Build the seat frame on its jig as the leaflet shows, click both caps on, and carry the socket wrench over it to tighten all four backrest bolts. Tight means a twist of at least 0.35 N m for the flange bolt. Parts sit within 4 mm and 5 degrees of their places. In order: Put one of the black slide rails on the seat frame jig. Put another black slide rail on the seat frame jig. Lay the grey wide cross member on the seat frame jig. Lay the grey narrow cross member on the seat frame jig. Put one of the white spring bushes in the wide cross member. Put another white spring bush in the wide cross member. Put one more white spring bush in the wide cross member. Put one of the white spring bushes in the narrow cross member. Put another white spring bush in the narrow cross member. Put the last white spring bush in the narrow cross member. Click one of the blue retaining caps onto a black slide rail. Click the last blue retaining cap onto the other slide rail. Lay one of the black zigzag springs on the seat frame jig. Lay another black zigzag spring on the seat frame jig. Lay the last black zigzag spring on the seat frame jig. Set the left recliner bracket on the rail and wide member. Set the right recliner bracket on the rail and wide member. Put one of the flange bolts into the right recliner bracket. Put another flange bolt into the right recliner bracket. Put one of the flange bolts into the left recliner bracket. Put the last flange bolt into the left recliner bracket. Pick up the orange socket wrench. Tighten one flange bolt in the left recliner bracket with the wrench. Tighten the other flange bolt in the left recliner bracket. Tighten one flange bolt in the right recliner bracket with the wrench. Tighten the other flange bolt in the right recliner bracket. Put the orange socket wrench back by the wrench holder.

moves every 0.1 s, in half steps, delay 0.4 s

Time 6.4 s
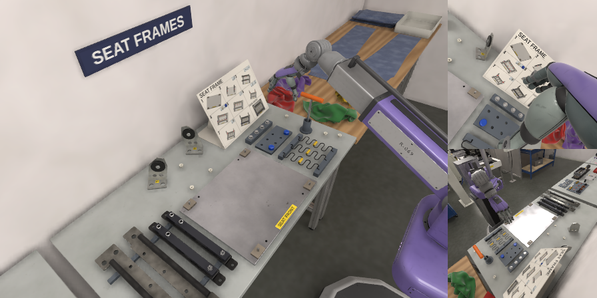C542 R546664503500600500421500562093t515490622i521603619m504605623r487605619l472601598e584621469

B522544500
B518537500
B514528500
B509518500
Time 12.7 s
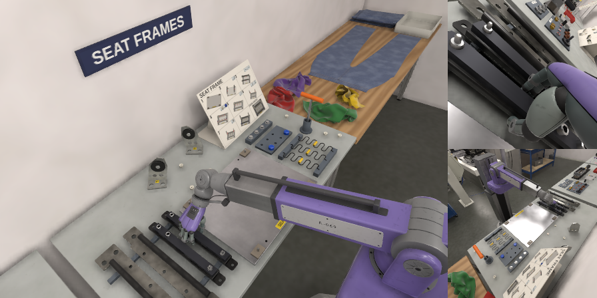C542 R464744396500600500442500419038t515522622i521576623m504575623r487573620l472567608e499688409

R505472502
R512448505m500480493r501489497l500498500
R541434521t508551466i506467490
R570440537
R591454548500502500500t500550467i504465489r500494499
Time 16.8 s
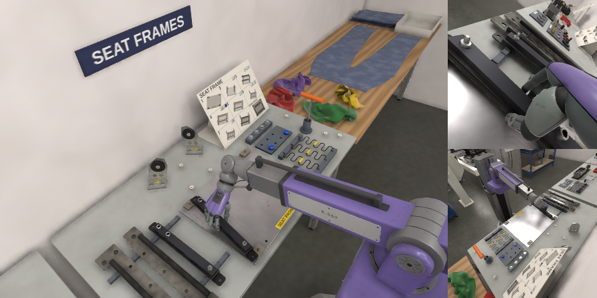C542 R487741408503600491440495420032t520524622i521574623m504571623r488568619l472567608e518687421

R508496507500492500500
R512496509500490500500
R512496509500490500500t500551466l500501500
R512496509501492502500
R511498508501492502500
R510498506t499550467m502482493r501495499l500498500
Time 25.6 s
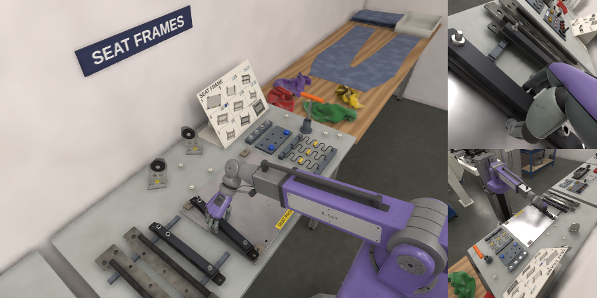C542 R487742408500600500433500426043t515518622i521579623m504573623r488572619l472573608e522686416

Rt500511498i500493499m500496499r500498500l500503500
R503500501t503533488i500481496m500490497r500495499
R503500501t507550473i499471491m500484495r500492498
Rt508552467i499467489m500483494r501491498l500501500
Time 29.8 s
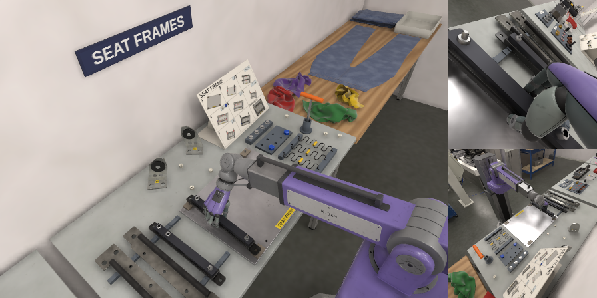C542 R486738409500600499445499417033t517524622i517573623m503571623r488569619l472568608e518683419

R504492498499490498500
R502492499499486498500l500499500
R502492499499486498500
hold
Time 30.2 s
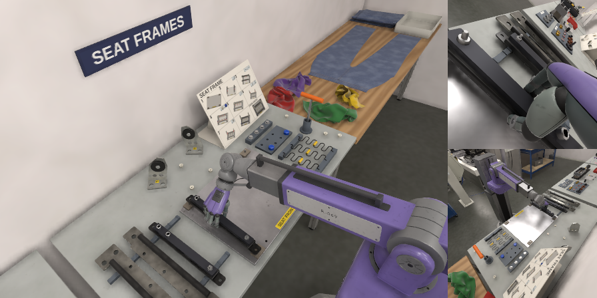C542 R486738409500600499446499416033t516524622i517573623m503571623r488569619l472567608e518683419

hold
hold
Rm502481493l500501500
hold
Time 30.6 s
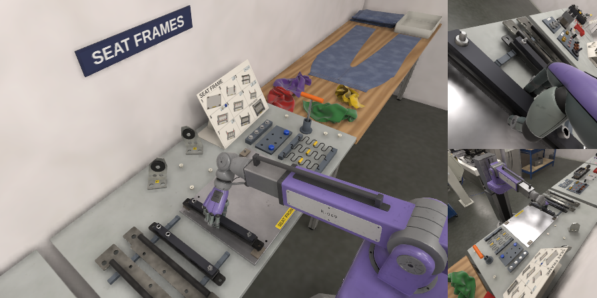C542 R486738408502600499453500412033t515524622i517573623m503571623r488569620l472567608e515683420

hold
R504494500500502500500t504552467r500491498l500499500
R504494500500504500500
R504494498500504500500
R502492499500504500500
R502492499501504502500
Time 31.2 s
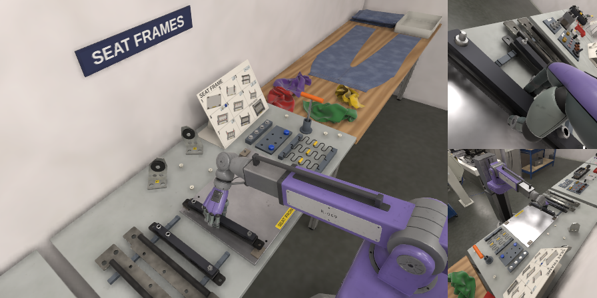C542 R486738408502600499453500412033t515524622i517573623m503571623r488570620l472567608e514683420

R504492500501504502500
hold
R504492500500504500500i503464488l499501500
hold
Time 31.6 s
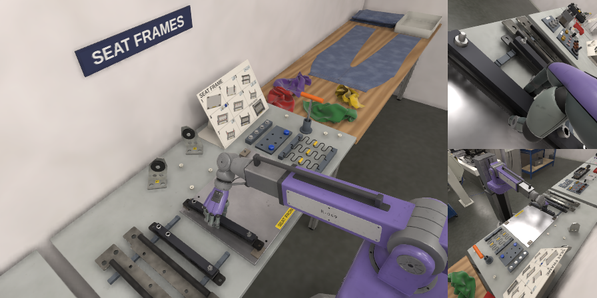C542 R486738408502600499451500413033t514524622i517572623m503571623r487570620l472567608e515683419

hold
Ri499466489r501489497l500499500
hold
Ri498469489l500498500
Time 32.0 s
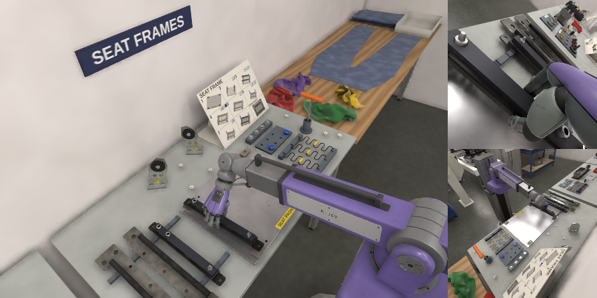C542 R487738408501600499449500414033t514524622i518573623m504572623r487570620l472567608e516683419

hold
Rt508549472i496472491m500483494r500489497
R502488499t509547474i492478493m500485494
R502486499500502500500t511546477i492481494m500486495r500490497l501497500
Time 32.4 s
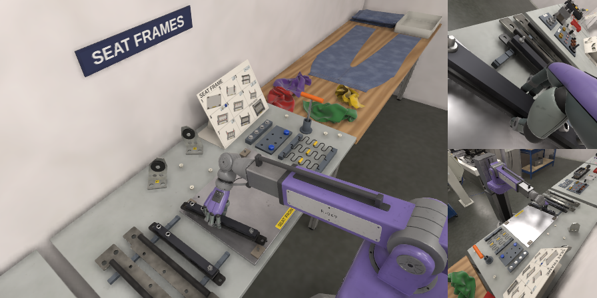C542 R487738408501600499448500414033t511523622i523571623m505572623r487572620l471568608e517683419

R503488501500504500500t511544479m500487495l502498500
R503492501500504500500t510542480i497478494r501491498l502500500
R503492501501506502500t509541481r501493498
Rt507540481l500502500
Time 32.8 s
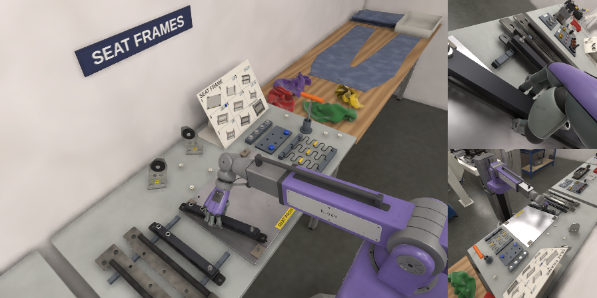C542 R487737408501600499448500414033t508522622i525569623m505571623r487572620l471568608e516682419

Rt507540482r501494499
hold
hold
R504496498498500501500t505539482m501488496l501499500
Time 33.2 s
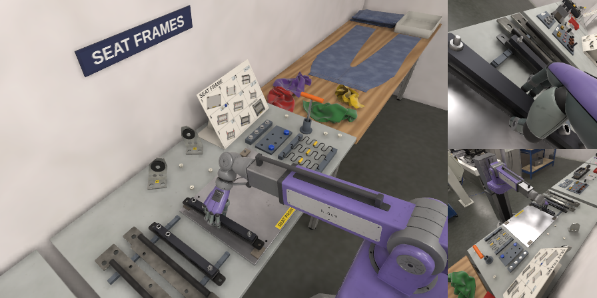C542 R487737408501600499446500416034t513523622i522572623m504571623r487571619l472567608e517682419

R504498498494498501500
R504502498
R502504499496500500500l500502500
R502504499497500499500
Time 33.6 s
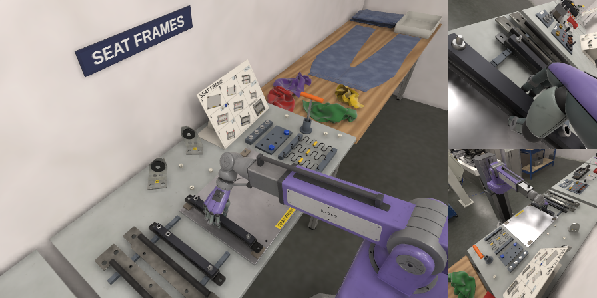C542 R487737408501600499445500417034t515523622i522572623m504571623r487570619l472568608e518682418

R503502501
R503502501499500498500t505539483l500502500
R503504501
R502504499499500498500
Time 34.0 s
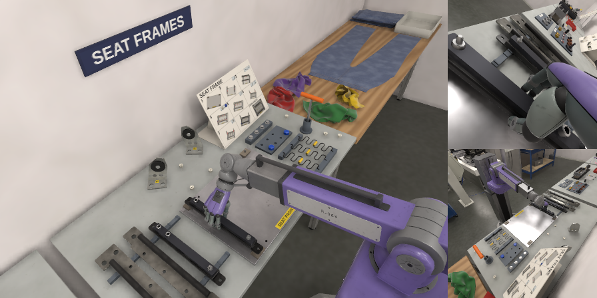C542 R487739408501600496445497416034t515523622i522572623m504571623r487570619l472568608e518684420

R502504499499500498500l500502500
R502502499499500498500
hold
hold
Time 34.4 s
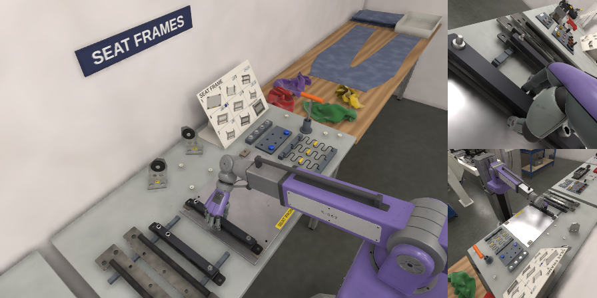C542 R487741408502600495445497416034t515523622i522572623m504571623r487570619l472571608e517686420

R503500501t503521494i499488498m500494498r500497499
R503498501t501500500i501500500m500501500r500501500
Rt500499500i500501500
R503496501r500501500l500501500
R503488501t500500499i499500500m500501500r500501500l500502500
R502480499t500500499i500501500m500501500r500501500
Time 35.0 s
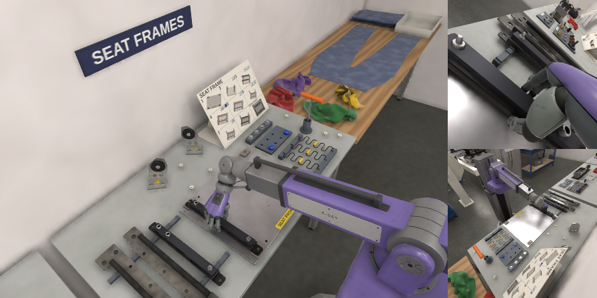C542 R487742408503600494446497416035t515522622i522573623m504571623r487570619l472573608e516687420

R502472499t500496500i500504500m500505500r500505500l500505499
R502466499t500492500i500508500m500508500r500508500l500509498
R503474501t500491500i499508500m500509500r500509500l500510498
Rt500496500i499505500m500505500
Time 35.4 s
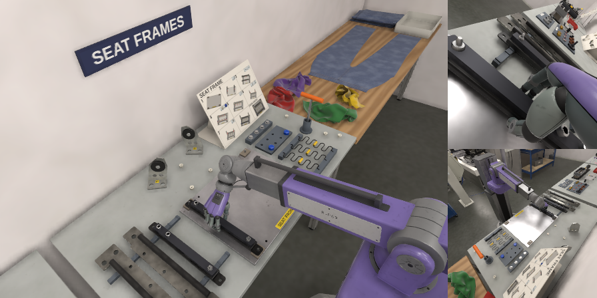C542 R487741408503600494445497416039t515520622i522575623m504573623r487572619l472574608e516687421

Ri499500500m500501500
Rt500502500l501500500
Rl500499500
R499484498
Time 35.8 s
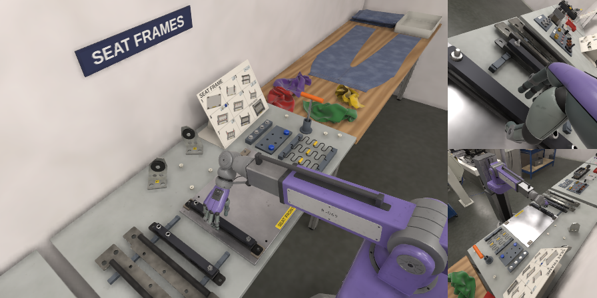C542 R487736408503600494445497416054t515513622i522582623m504582623r487580620l472583606e516682420

R498458496l500499500
R480442484
R452444463501502502500
R424466441504504503500
R408498428504504503500
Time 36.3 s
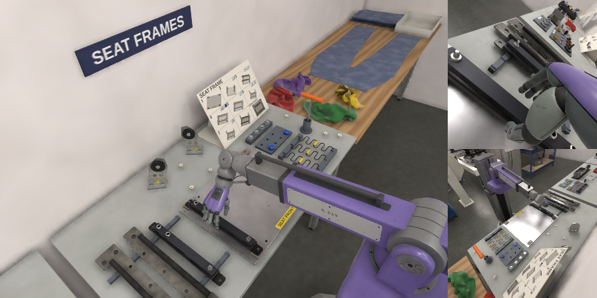C542 R487735408503600494445497416053t515514622i521582623m504582623r487581620l472583606e516681420

R402520426504504503500
R408528432505504504500
R422524440505504504500
R440520453502504504500
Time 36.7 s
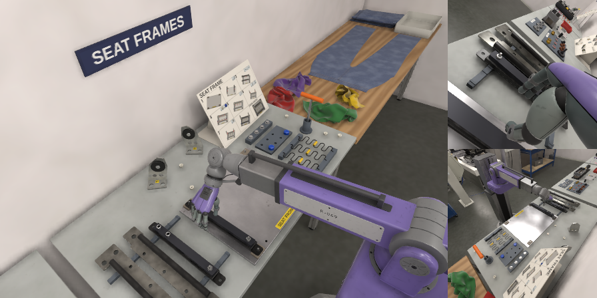C542 R475725399502600496444498417052t515514622i521582623m504582623r487581620l472583606e509673414

R462512468
hold
R499500498
R504498503501500502500
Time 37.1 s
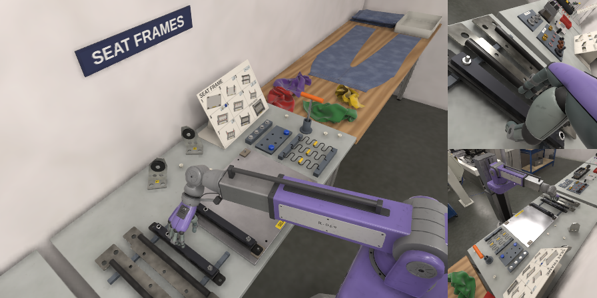C542 R457730386501600499442500418052t515514622i521582623m504582623r487581620l472583606e494676402

hold
R503498501
R503502501
R501520502
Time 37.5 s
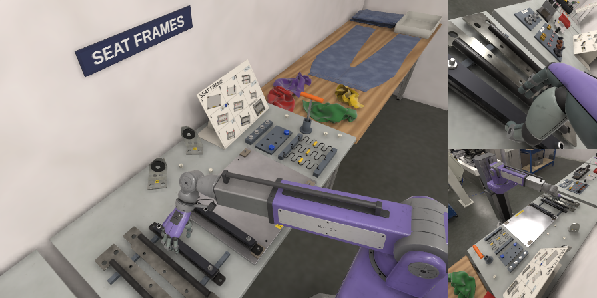C542 R454732383500600499442500419052t515514622i521582623m504582623r487581620l472583606e489678398

R501538502
R501546502
R503542501
R503530501
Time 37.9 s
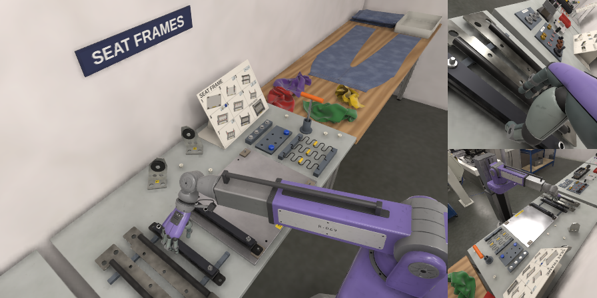C542 R454732383500600500442500419052t515514622i521582623m504582623r487581620l472583606e490678398

R504522500
R503510501
hold
hold
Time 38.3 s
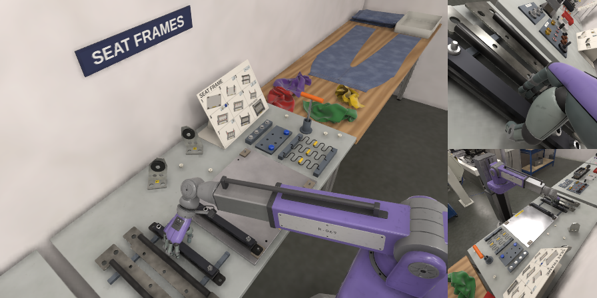C542 R454742383500600500442500419052t515514622i521582623m504582623r487581620l472583606e489685398

R503498501
hold
Rt500503500m500496500r500496500l500502500
Rt500504500i500499500m500494500r500495500l500501500
hold
Rm500494500r500495500l500497501
Rm500494500r500495500l500496501
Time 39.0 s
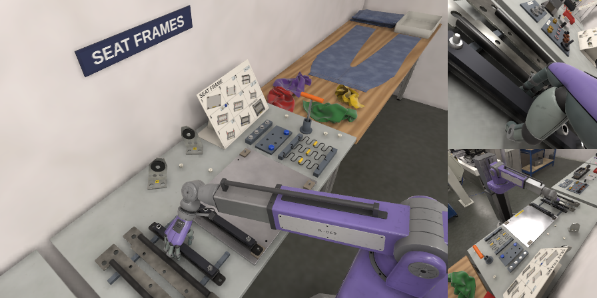C542 R454744383500600500442500419052t515514622i521582623m504582623r487581620l472583606e489688398

Rt500501500i500499500m500494500r500495500l500496501
Rt500502500m500499499r500495500l500495501
Rt500502500m500500499r500495500l500495501
Rt500504500r500499500l500495501
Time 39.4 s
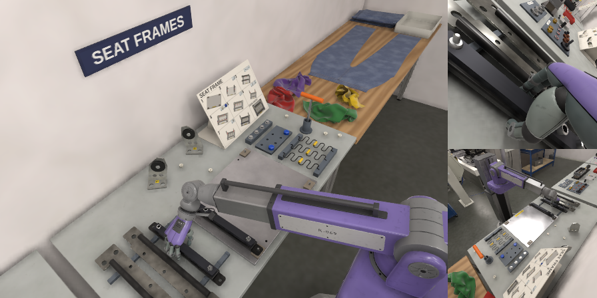C542 R454744383500600500442500419045t515518622i521581623m504575623r487576620l472584606e489688398

Rt500504500i500499500l500495501
Rt500504500i500504500l500495500
Rt501513497i500496500m500496499r501501499l500501500
Rt503528490i500487499m500491498
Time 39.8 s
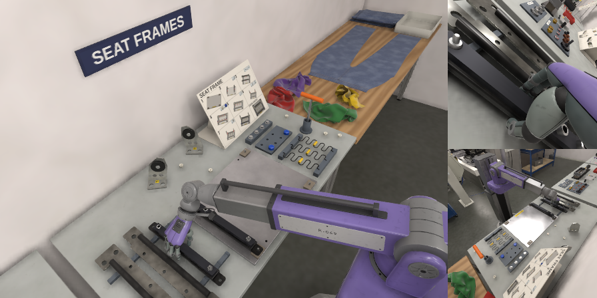C542 R454744383500600500442500419042t515519622i521580623m504573623r487571620l472578607e489688398

Rt504539482i499478497m500487496
Rt504536484r500492499
Rt504538483i500481496m501481495l501497500
Rl501495500
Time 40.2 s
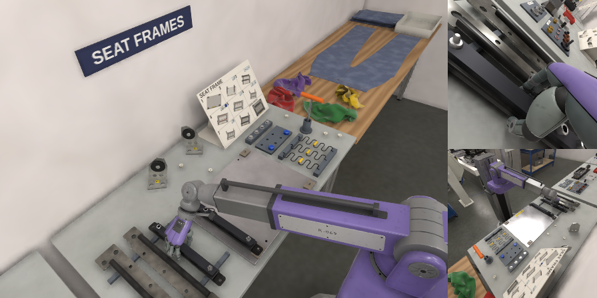C542 R454744383500600500442500419041t515521622i521581623m504574623r487572620l472572608e489688398

Rt504538482r501492498
Rr501492498
R503494501
R506472503
R512444509
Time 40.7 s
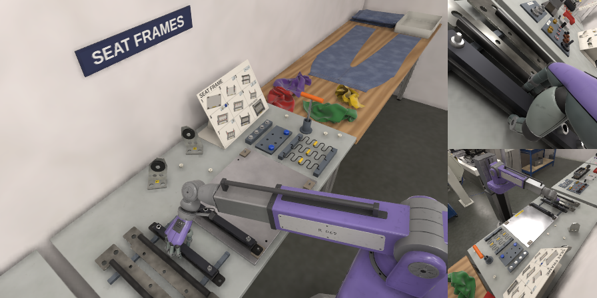C542 R454744384500600500442500419034t516525622i521574623m504573623r487572620l473573608e489688398

R531424531
R555418554
R570428573
R578440580
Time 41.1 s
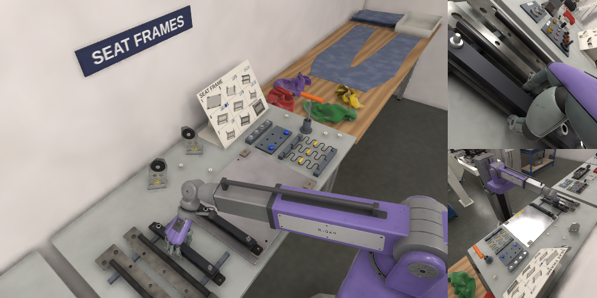C542 R454742384500600500442500419034t516524622i521574623m504573624r488572619l473571608e489687398

R580456584500500500500
R581466585
R585474588t501540481r500495499
R585480588
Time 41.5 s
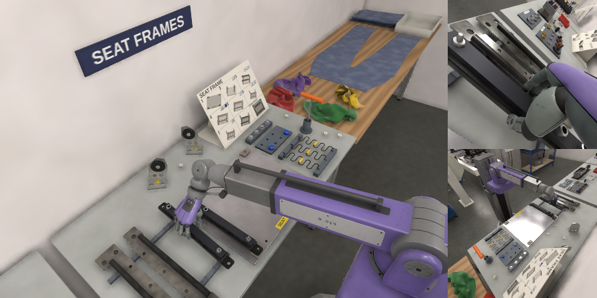C542 R465727395500600500442500419034t518524622i521574623m504572624r488571619l473571608e498675406

R586486590
R586492590
R587496591
R587500591
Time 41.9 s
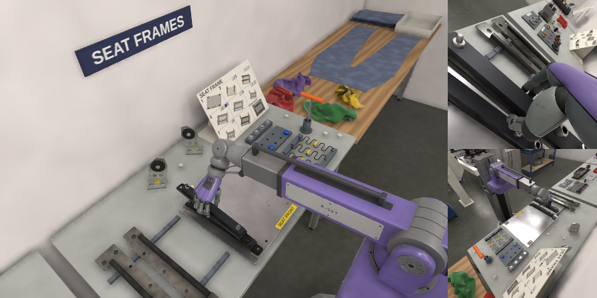C542 R481722413499600500441499419033t517524622i521574623m504572624r488571619l473571608e512670420

R586502590
R586506590t500539481m500482493
R586508590
R586510590
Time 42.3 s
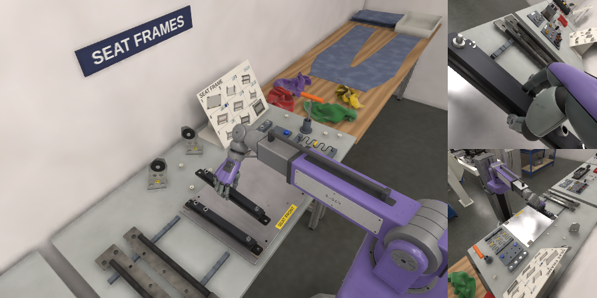C542 R498721431499600499441499419033t517525622i521574623m504572624r487571619l473571608e527669435

R585510588
R585510588
R584510586502500499500
R584510586
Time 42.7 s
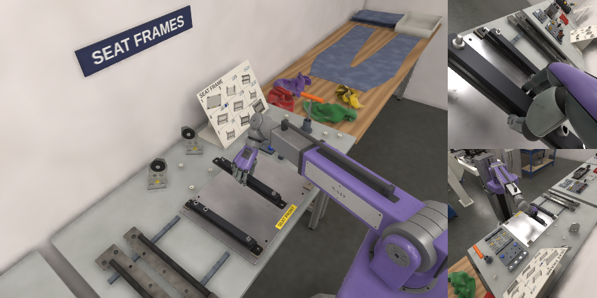C542 R515724449499600499441499419033t516525622i521574623m504572624r487571619l473571608e540671451

R580514584
R575518578
R557526558
R536528537
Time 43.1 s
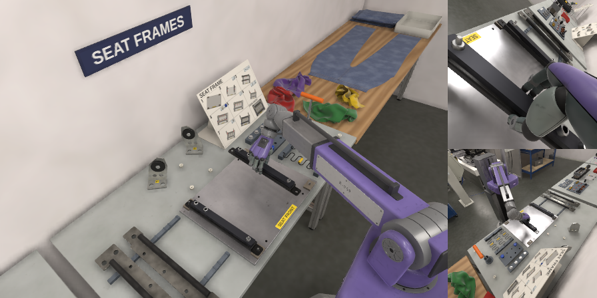C542 R532727467499600500441499419033t516525622i521574623m503572624r487571619l473571608e554674467

R516518516
R506502503
hold
hold
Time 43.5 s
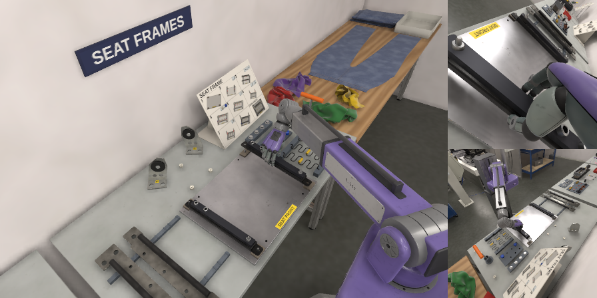C542 R545733481499600500441499419033t516524622i521574623m503572624r487571619l473571608e566678481

hold
Rt500539481m501481493
hold
hold
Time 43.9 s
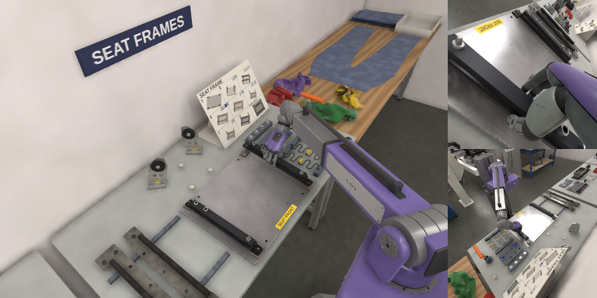C542 R547735482499600500441500419033t516524622i521574623m503572624r487571619l473571608e567681483

R501492497
hold
hold
R501494497498500496500
R501496497494498494500
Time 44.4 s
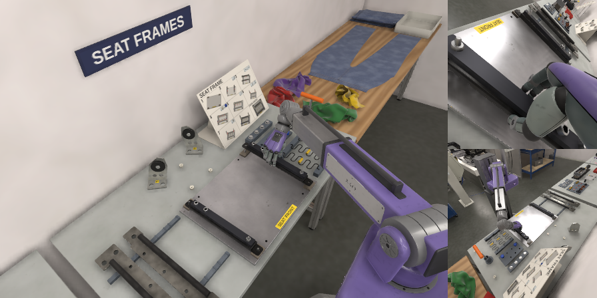C542 R546735482500600500441500419034t515524622i521574623m503572624r487571619l473571608e567681483

R499502498494498494500
R499506498494498494500
hold
hold
hold
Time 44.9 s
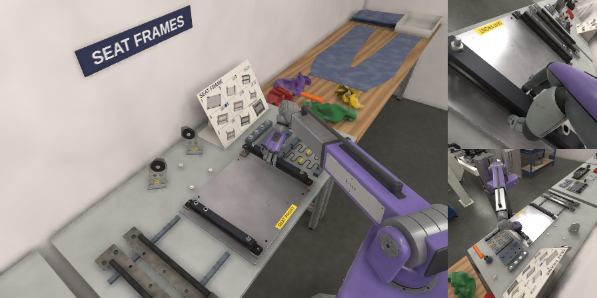C542 R546735482502600498442500419034t515524622i521574623m503572624r487571619l473571608e566681484

Rm502480492
R502494499500498500500
R502496499
R502500499500498500500
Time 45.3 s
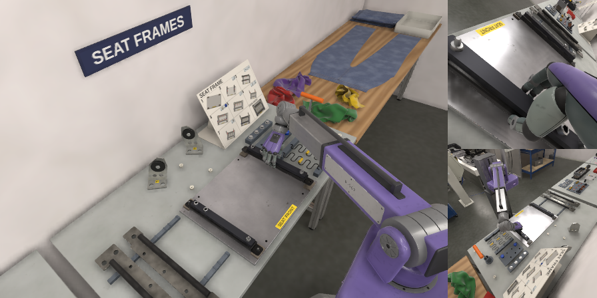C542 R546737482504600496442499418034t515524622i521574623m503572624r487572619l473571608e565683485

R501502497500498500500
R501504497
R501504497
R502506499
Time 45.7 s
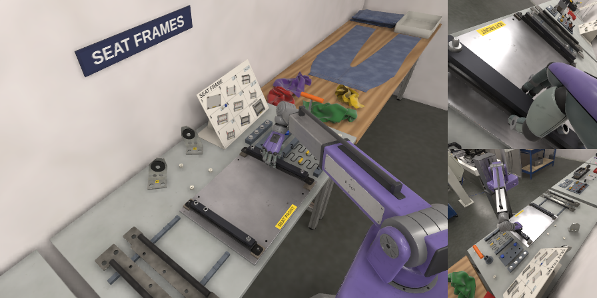C542 R546737482505600496443499418034t515524622i521574623m505573624r487572619l473571608e564683485

R502504499
R502506499
R502492499
hold
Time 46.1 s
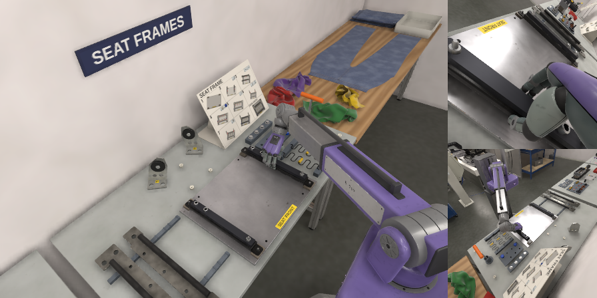C542 R546739482505600496444499417034t515524622i521574623m505572624r487572619l473571608e564685485

hold
hold
Rt502540481i499483497r500495500
hold
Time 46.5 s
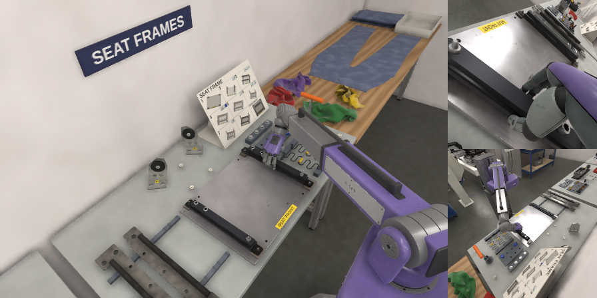C542 R546739482505600496444499417034t515524622i521574623m505572623r487572619l473571608e564685485

hold
R502492499497500499500r501493499
R502494499
hold
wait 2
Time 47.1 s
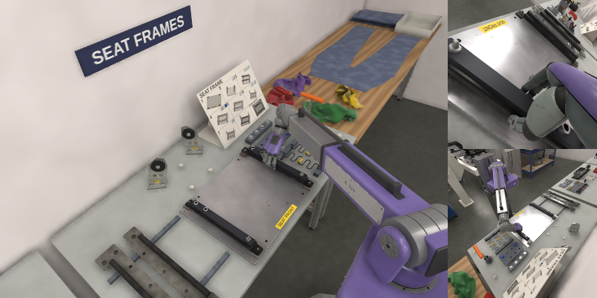C542 R546739482505600496444499417034t515525622i521574623m505573623r487572620l473571608e564685485

R499494498499500498500
R499498498
R499502498498500496500
R499502498498500496500
R499500498
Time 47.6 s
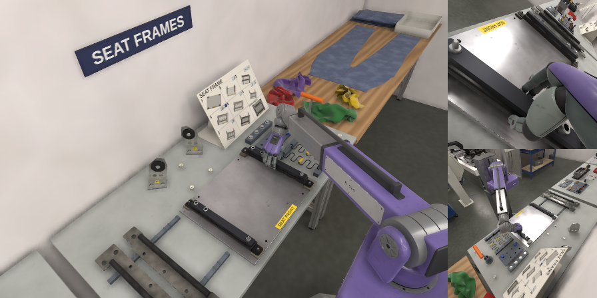C542 R547740482505600495444498417034t515524622i521574623m505572623r487572620l473571608e564686486

R501496497499500498500
hold
Rt503540481r500492498
hold
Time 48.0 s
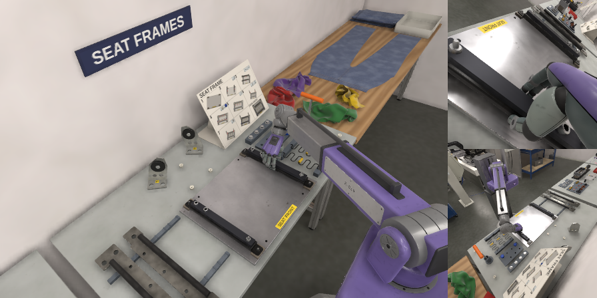C542 R546741482507600494443499418034t515524622i521574623m505572623r487572620l473571608e563687487

R501498497t502531487i500487498m500484494r500494499
Rt500511497i500496499m500495498r500498500
R501496497t499500500i500501500m500501500r500501500
Rt500499500l500501500
R501494497i500501500m500501500r501502500l500502500
R501488497t500500499i500501500m500501500
R500480500t500499499i500503500m500503500r500504500l500504500
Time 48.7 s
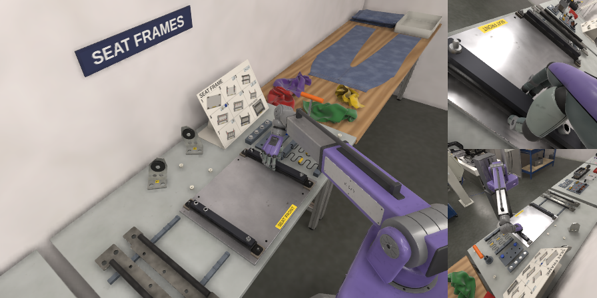C542 R546741482508599493443499418034t515524622i521574623m505572623r487571620l473571608e563687487

R500470500t500494499i500506500m500506500r500506500l500508499
R502466499t500490500i500509500m500508500r500508500l500510498
R501476497t500493500i500507500m500505499
Ri500503500r500503499
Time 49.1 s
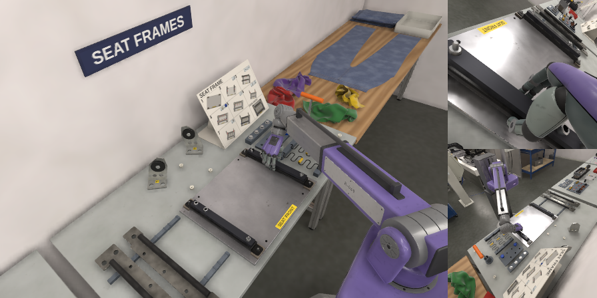C542 R546741482508599493443499418039t515521622i521575623m505574623r487573620l473572608e563687487

Rt500501500i500499500
Ri500498500m499499500
Ri500497500
hold
